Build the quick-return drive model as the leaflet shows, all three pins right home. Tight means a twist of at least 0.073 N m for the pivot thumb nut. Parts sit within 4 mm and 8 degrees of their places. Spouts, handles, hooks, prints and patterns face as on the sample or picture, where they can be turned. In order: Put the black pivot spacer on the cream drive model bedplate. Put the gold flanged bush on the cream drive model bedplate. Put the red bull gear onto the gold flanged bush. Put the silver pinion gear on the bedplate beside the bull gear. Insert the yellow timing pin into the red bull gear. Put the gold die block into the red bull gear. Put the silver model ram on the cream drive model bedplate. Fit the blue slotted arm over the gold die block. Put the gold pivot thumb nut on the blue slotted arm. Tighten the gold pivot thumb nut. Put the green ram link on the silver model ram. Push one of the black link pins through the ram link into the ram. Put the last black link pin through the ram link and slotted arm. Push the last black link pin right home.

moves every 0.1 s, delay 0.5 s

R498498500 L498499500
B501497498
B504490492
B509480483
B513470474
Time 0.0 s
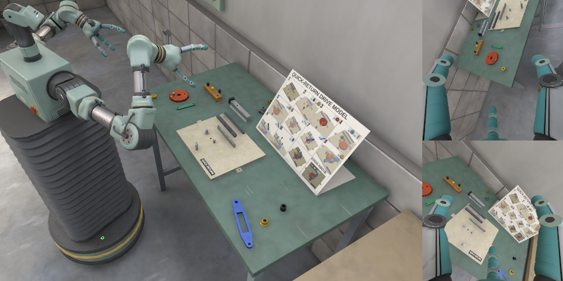C544 R479662522566554552568487428142t500418647i571541647m429541647e435684447 L381690614577562482469511405142t500582647i571459647m429459647e294687670

B517460467
B520452461
B522446456
B523442451
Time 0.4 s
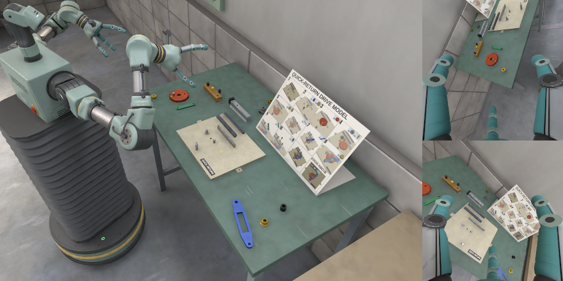C544 R480661519567554551566487427142t500418647i571541647m429541647e436683445 L383690613577561481468511406142t500582647i571459647m429459647e297687669

B524439449
R497498498 B525438448
B525438448
B524440449
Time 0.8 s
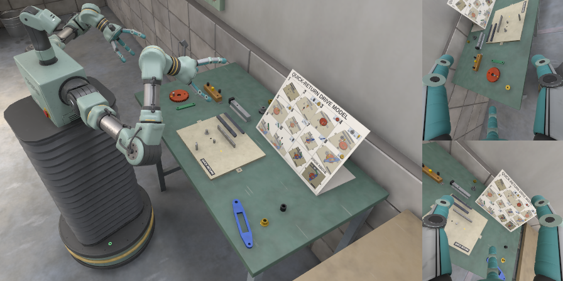C544 R498662495572554544559487420142t500418647i571541647m429541647e444684428 L411690598574562473458511410142t500582647i571459647m429459647e327687665

B522444453
B520449458
B518456464
B515465471
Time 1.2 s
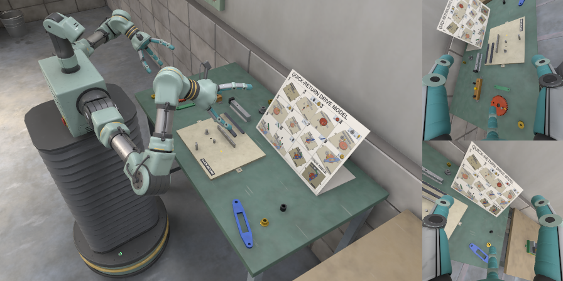C544 R515662457578554532546487412142t500418647i571541647m429541647e452684400 L445690572569562462445511417142t500582647i571459647m429459647e372687652

B511475478
B506485486
hold
hold
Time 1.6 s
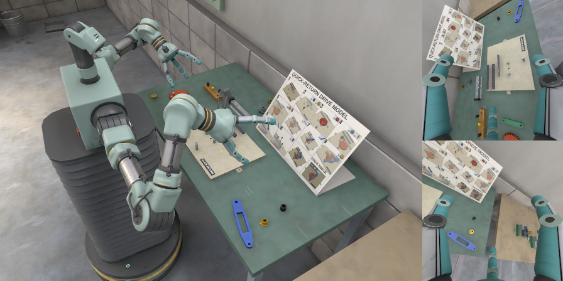C544 R527662420581554522533488407142t500418647i571541647m429541647e456684373 L473690545563562453434511426142t500582647i571459647m429459647e412687633

hold
hold
hold
hold
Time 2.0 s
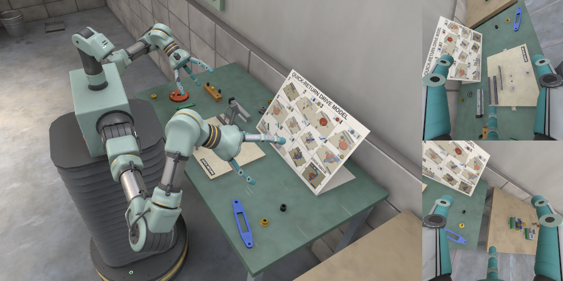C544 R530662405582554517528487405142t500418647i571541647m429541647e456683359 L483690532560562450430511429142t500582647i571459647m429459647e430687623

hold
hold
hold
hold
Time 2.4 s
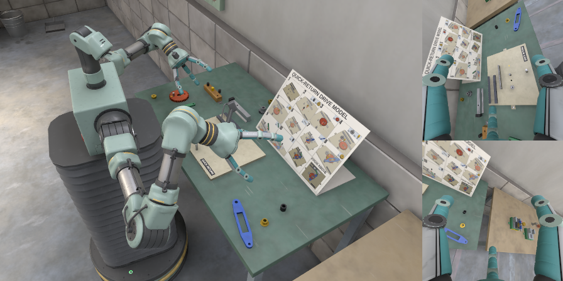C544 R528661407582554517528487405142t500418647i571541647m429541647e456683359 L482690534561561450430511429142t500582647i571459647m429459647e430687622

hold
hold
R504509504500501504500t500505500i496498500m504498500 L497505511503498503500t500495500i495503500m505503500
R509519508501502509500t500512500i490494500m510494500 L494512523505496506500t500488500i489506500m511506500
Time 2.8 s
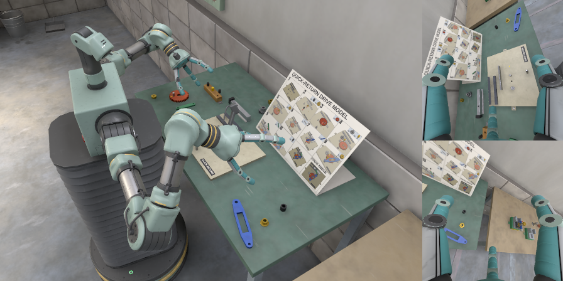C544 R529662406582554517528487405142t500418647i571541647m429541647e456684359 L483690533560562450430511429142t500582647i571459647m429459647e431687622

R514527511501503512500i490494500m510494500 L492520537508494509500i492505500m508505500
R516529513501504513500t500510499i491495499m509495499 L491525545510493511500t500492502i490506503m510506503
R517530513501504514500t500506500i491495500m509495500 L490528549512492512500t500503500i499501500m501501500
R517531512501504514500t500505500i490495500m510495500 L490530550513491512500t500501499i499500499m501500499
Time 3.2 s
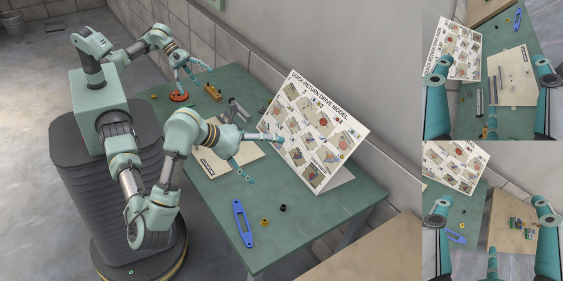C544 R529662406582554517528487405142t500418647i571541647m429541647e456684359 L483690533561562450430511429142t500582647i571459647m429459647e431687622

R517532511501503514500t500505500i490494500m510494500 L490530550513490512500i501499498m499499498
R517532511500504514500t500506500i490494500m510494500 L490530550513490512500t500495500i496502500m504502500
R517532512500504514500t500508500i490494500m510494500 L490530551513490512500t500482502i478513501m522513501
R517531512500504514500t500508500i490494500m510494500 L490530551513490511500t500499500i501500500m499500500
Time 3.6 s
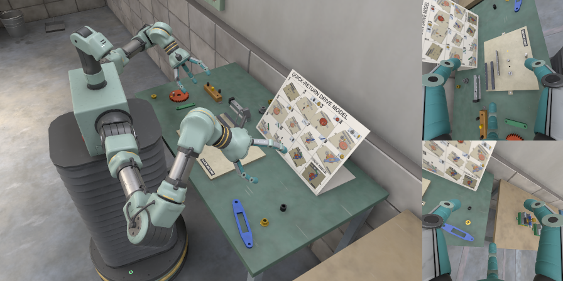C544 R534671409575564515526492404122t500431647i560534647m440534647e457680360 L481697544557571459434511426125t500570647i561465647m439465647e423686626

R517531513500504513500t500509500i490494500m510494500 L490530551514490510500
R517531512500504513500t500508500i490494500m510494500 L490530550514490510500
R517532512500505513500t500509500i489494500m511494500e525482521 L490529549514490509500
R517532512500505514500t500509500i489494500m511494500 L491528547513490509500
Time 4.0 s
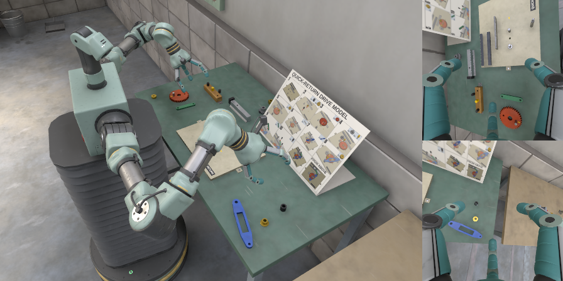C544 R541684414562578512522497402097t500439647i547527647m453527647e460672362 L477709564548585480441514420119t500569647i558466647m442466647e413684631

R517532512500505513500t500512500i489494500m511494500 L492524539512491507500
R518531512500505513500t500512500i495497500m505497500 L494518530509493506500
R517531512499505512500t500512500i495497500m505497500 L495510518506496503500
R517531512499505512500t500512500
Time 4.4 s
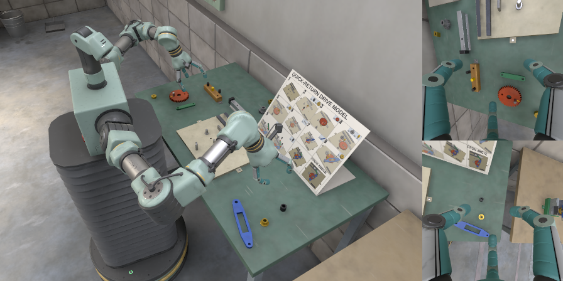C544 R547696418548587509517501401073t500449647i536521647m464521647e466662367 L474721583538593500449521416120t500569647i559466647m441466647e406683633

R517532512498505511500t500504499i493496498m507496498
R517532512498505512500t500512496i482490492m518490492
R518533512498505511500t500503499i497498499m503498499
R517532511498505511500t500510497i492495496m508495496e532504543
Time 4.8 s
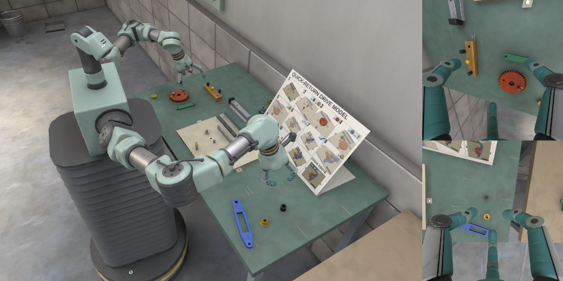C544 R554709422533594506510503401048t500463647i525515647m475515647e476657375 L472729597529594516456527415122t500569646i560466647m440466647e402683634

R515533510498505510500t500498502i510506504m490506504e528506542
R512533508499504509500e526511539
R509535506499503506500
R505536504500501505500i504502501m496502501
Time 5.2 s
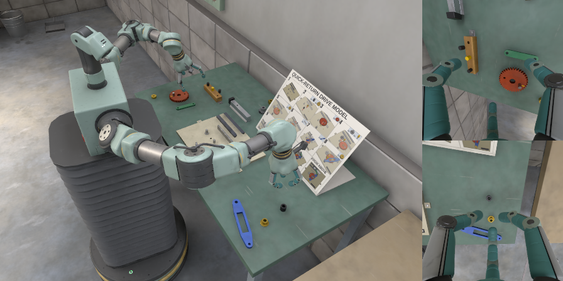C544 R560721426519598502503502400023t500474645i514509643m486508643e487655387 L471730598528594517456529415122t500569646i560466647m440466647e402683634

R501538502500500504500e515514524
R499538501501500503500e514504530
R499534500500500502500e513496538
R499528500500500501500e513495542
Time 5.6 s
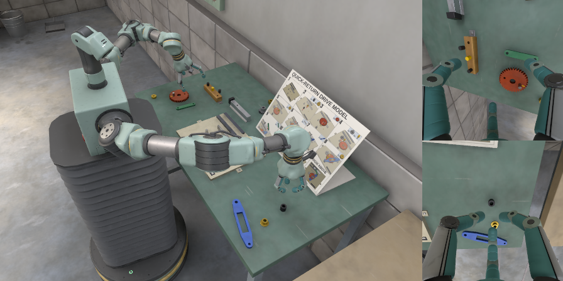C544 R565733429506600500498500400032t500475646i520512646m480512646e497657401 L471730598528594517456529415122t500569646i560466647m440466647e402683634

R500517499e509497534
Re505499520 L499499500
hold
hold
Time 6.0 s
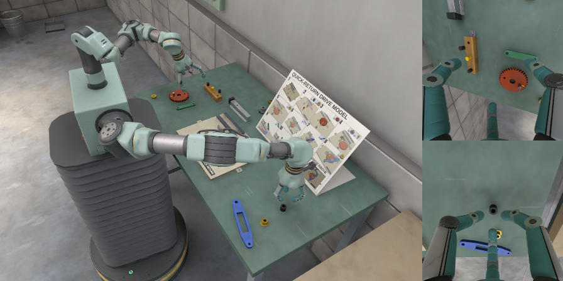C544 R566747430500600500497500400036t500474646i523513646m477513646e502662409 L471730598528594517456529415122t500569646i560466647m440466647e402683634

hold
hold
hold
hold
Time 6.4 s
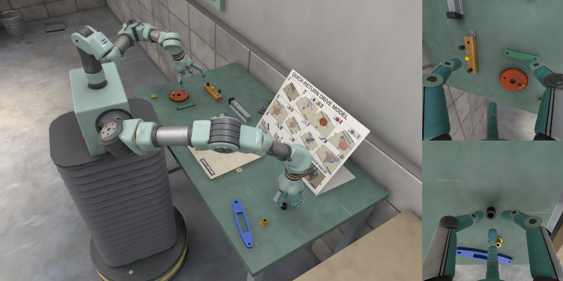C544 R567754430500600500497500400036t500474646i523513646m477513646e505660420 L471730598528594517456529415122t500569646i560466647m440466647e402683634

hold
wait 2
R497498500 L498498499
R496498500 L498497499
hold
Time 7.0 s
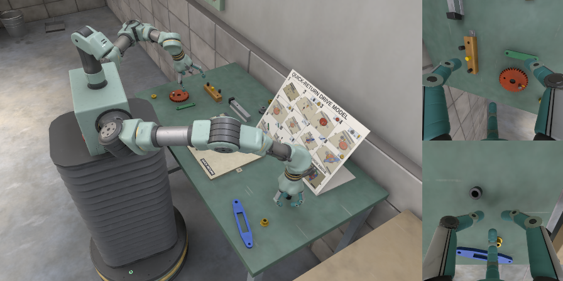C544 R567754430500600500497500400036t500474646i523513646m477513646e505659421 L471730598528594517456529415122t500569646i560466647m440466647e402683634

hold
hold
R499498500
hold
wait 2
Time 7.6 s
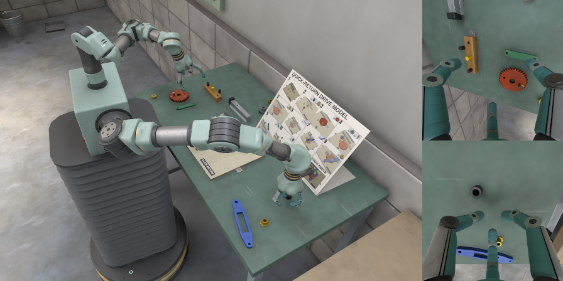C544 R566754430500600500497500400036t500474646i523513646m477513646e505659420 L471730598528594517456529415122t500569646i560466647m440466647e402682634

R498488500
R498476500e496493494
R499461500e493487491
R498452499e492484491
R498448499e492480497
R498450500e492482498
R499458500e495488499
R499468500e497493500
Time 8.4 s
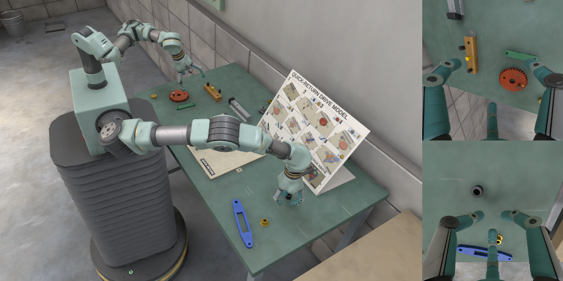C544 R566750430500600500497500400036t500474646i523513646m477513646e504657420 L471730598528594517456529415122t500569646i560466647m440466647e402682634

R499481499
R498491500
hold
R498498500
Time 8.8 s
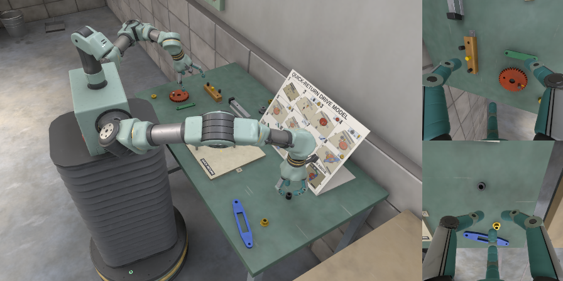C544 R566733430500600500497500400036t500474646i523513646m477513646e501649416 L471729598528594517456529415122t500569646i560466647m440466647e402682634

hold
hold
R498498499500501500500
R498496497500502500500 L499499500
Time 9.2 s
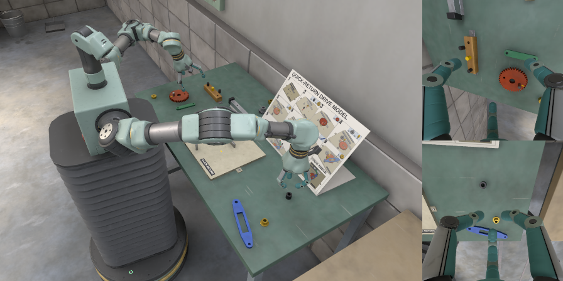C544 R566725430500600500497500400036t500474646i523513646m477513646e499647415 L471730598528594517456529415122t500569646i560466647m440466647e402682634

R498493493501503499500
R497489488501505499500
R495486483502507498500
R494483480502508498500
R492480476503510498500
R491478473504512498500
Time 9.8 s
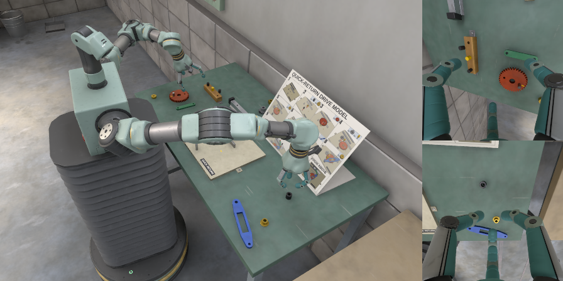C544 R566725430500600500496500400036t500474646i523513646m477513646e499646415 L471730598528594517456529415122t500569646i560466647m440466647e402682634

R489477470505514498500e485496475
R486477467505515499500e482497472
R483478465506516499500e480499469
R481478464507517499500e477499467
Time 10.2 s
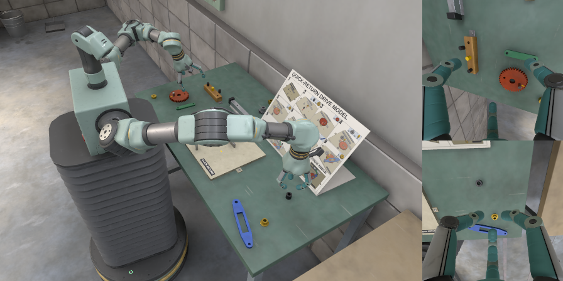C544 R565721425502600502489502401036t500474646i523513646m477513646e496644411 L471730598528594517456529415122t500569646i560466647m440466647e402682634

R479481465509518499500
R477483466510518500500
R475486468512519501500
R473490471513519501500e472514463
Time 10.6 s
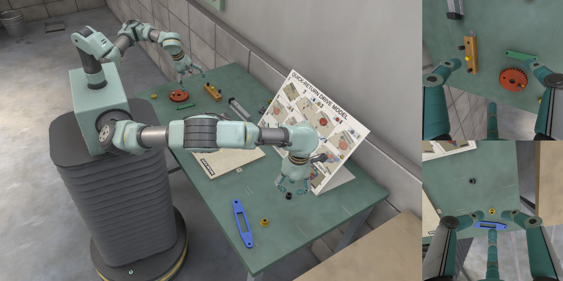C544 R562713415505600507473508404036t500474646i523513646m477513646e490641401 L471730598528594517456529415122t500569646i560466647m440466647e402683634

R473495475514519502500e471520463
R473499480515518503500e472526464
R473502486517516504500
R475505493518515504500
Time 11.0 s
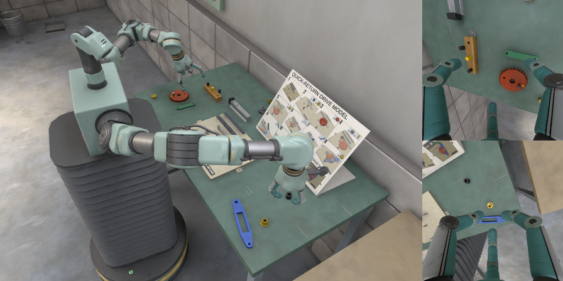C544 R556707404508599514456517412036t500474646i523513646m477513646e480641388 L471730598528594517456529415122t500569646i560466647m440466647e402682634

R476510500518513505500e480540473
R477515506517511507500e484545477
R477522511515507508500e489547482
R476530515512502509500e493546487
